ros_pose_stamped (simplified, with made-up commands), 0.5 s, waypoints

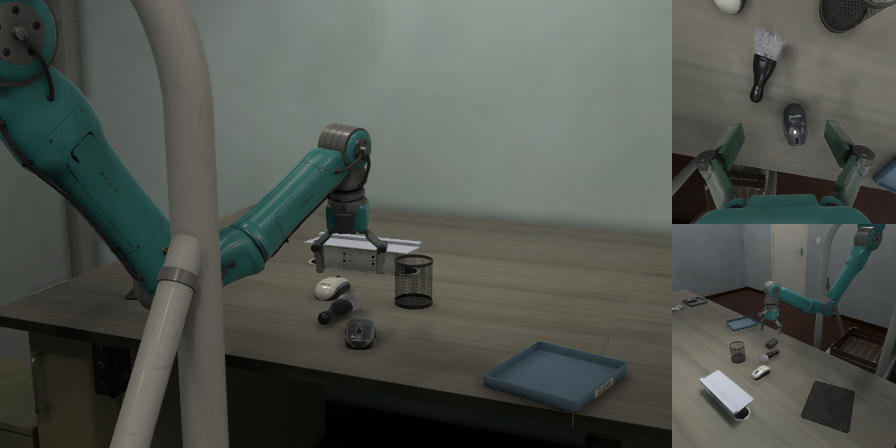R 897 -242 112, 12 1 -99, 19 -98 1, 96. Camera -604 -766 588, 91 33 -24, 34 -94 -2
pose: {position: {x: 0.8972, y: -0.2418, z: 0.1117}, orientation: {x: 0.994, y: 0.095, z: 0.062, w: 0.001}}
gripper: {position: 0.0960}

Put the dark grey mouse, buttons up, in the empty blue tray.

pose: {position: {x: 0.8550, y: -0.2718, z: 0.0789}, orientation: {x: 0.990, y: 0.131, z: 0.061, w: -0.009}}
